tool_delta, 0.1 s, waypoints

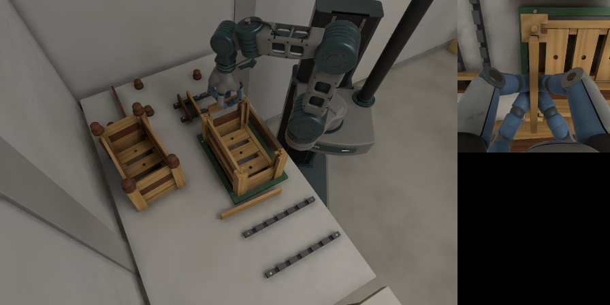R -5 785 673, 0 100 1, -29 1 -96, 12, tips 0 -15 155, 15 0 156, 0 15 156, -15 0 156. Base. Camera 979, 1 86 51, 100 -1 0

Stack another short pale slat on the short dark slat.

R500500510500500500488t500520488i469501477m499468477r533501476 B500500500
